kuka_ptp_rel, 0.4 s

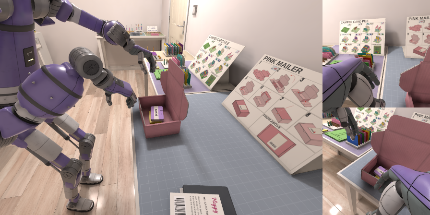R joints 34 27 -20 126 44 -88 23, 388 -77 892, -26 26 -93, 90 42 -13, 53, tips 15 13 124, 21 81 125, 4 81 125, -12 82 122. L joints 69 54 -64 129 20 -84 117, 492 157 940, 30 -37 -88, -78 -63 0, 32, tips 15 -23 125, 21 -70 125, 4 -70 125, -13 -71 122. Torso joints 456. Base. Camera 551 -580 1214, 1 83 -56, 100 1 3

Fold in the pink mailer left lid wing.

R: PTP_REL {A1 7.56, A2 -0.92, A3 0.26, A4 -15.23, A5 3.41, A6 4.01, A7 -8.13}
L: PTP_REL {A1 2.49, A2 -7.43, A3 0.41, A4 -8.66, A5 0.05, A6 0.27, A7 -3.08}
L: GRIP(32.0)
